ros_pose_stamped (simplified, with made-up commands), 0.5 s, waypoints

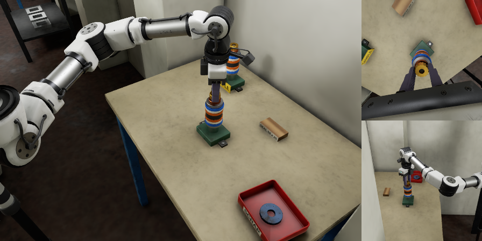R 777 -100 178, 0 0 -100, -65 -76 0, 32. Base. Camera 307 -588 716, 41 59 -69, 80 -60 -4
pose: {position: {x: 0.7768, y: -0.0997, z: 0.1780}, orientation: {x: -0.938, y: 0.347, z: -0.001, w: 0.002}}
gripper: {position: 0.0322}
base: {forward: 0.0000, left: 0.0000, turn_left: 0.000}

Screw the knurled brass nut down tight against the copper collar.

pose: {position: {x: 0.7756, y: -0.0996, z: 0.1792}, orientation: {x: -0.938, y: 0.347, z: 0.001, w: 0.003}}
gripper: {position: 0.0432}
base: {forward: -0.0002, left: 0.0003, turn_left: 0.000}
